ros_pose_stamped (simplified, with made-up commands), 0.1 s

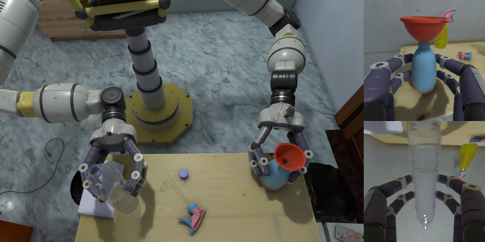R 851 -39 161, 100 7 0, -7 100 -1, 71, tips 30 -47 234, 29 50 234, -29 48 234, -29 -45 234. L 835 477 81, 92 -30 -26, -31 -95 0, 55, tips 30 39 235, 29 -41 235, -29 -53 235, -29 51 234. Camera 1065 184 843, -53 0 -85, 10 99 -7
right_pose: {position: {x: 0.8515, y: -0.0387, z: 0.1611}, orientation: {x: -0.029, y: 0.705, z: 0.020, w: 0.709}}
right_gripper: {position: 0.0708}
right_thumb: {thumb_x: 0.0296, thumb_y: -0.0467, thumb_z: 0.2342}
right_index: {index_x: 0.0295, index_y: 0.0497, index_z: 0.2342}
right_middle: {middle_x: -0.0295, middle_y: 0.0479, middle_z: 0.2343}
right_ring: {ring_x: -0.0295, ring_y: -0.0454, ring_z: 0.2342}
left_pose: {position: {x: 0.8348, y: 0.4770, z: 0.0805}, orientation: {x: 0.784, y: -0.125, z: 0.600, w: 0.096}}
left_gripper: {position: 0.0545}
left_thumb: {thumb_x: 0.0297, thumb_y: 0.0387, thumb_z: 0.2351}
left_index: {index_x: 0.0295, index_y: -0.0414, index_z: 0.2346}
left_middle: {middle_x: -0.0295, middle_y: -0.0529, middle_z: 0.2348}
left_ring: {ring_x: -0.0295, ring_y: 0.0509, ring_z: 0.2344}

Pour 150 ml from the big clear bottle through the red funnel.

right_pose: {position: {x: 0.8508, y: -0.0384, z: 0.1593}, orientation: {x: -0.029, y: 0.706, z: 0.020, w: 0.707}}
right_gripper: {position: 0.0757}
right_thumb: {thumb_x: 0.0296, thumb_y: -0.0497, thumb_z: 0.2342}
right_index: {index_x: 0.0295, index_y: 0.0537, index_z: 0.2342}
right_middle: {middle_x: -0.0295, middle_y: 0.0519, middle_z: 0.2343}
right_ring: {ring_x: -0.0295, ring_y: -0.0484, ring_z: 0.2342}
left_pose: {position: {x: 0.8347, y: 0.4772, z: 0.0806}, orientation: {x: 0.784, y: -0.124, z: 0.600, w: 0.097}}
left_gripper: {position: 0.0604}
left_thumb: {thumb_x: 0.0297, thumb_y: 0.0427, thumb_z: 0.2350}
left_index: {index_x: 0.0295, index_y: -0.0454, index_z: 0.2346}
left_middle: {middle_x: -0.0295, middle_y: -0.0569, middle_z: 0.2348}
left_ring: {ring_x: -0.0295, ring_y: 0.0549, ring_z: 0.2343}
